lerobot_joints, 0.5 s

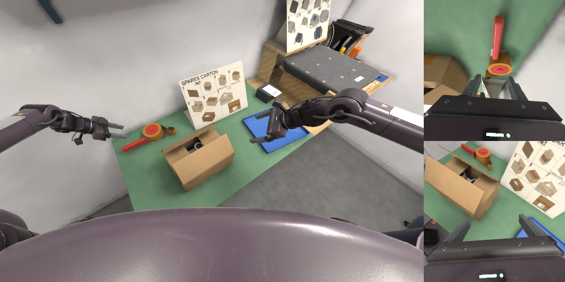R joints 84 76 -94 117 -44 9 57, 486 -184 1019, 31 57 -76, 94 -31 15, 110. L joints 76 71 -101 65 -43 40 38, 545 449 915, 34 -54 -77, 84 54 -1, 60. Torso joints 791. Base. Head 0 57. Camera 125 1 1488, 54 0 -84, 0 -100 0
{"right_j1.pos": 83.9, "right_j2.pos": 75.6, "right_j3.pos": -94.1, "right_j4.pos": 116.7, "right_j5.pos": -43.6, "right_j6.pos": 8.9, "right_j7.pos": 56.6, "right_grip.pos": 100, "left_j1.pos": 75.9, "left_j2.pos": 70.7, "left_j3.pos": -101.0, "left_j4.pos": 64.9, "left_j5.pos": -42.5, "left_j6.pos": 39.8, "left_j7.pos": 38.2, "left_grip.pos": 54, "t1.pos": 791.3, "forward.pos": 0.0, "left.pos": 0.0, "turn_left.pos": 0.0, "pan.pos": -0.1, "tilt.pos": 57.3}

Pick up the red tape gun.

{"right_j1.pos": 83.9, "right_j2.pos": 75.8, "right_j3.pos": -94.1, "right_j4.pos": 116.8, "right_j5.pos": -43.6, "right_j6.pos": 8.9, "right_j7.pos": 56.6, "right_grip.pos": 100, "left_j1.pos": 64.8, "left_j2.pos": 63.4, "left_j3.pos": -99.5, "left_j4.pos": 55.9, "left_j5.pos": -32.0, "left_j6.pos": 41.5, "left_j7.pos": 39.7, "left_grip.pos": 54, "t1.pos": 791.4, "forward.pos": 0.0, "left.pos": 0.0, "turn_left.pos": 0.0, "pan.pos": -0.1, "tilt.pos": 57.3}
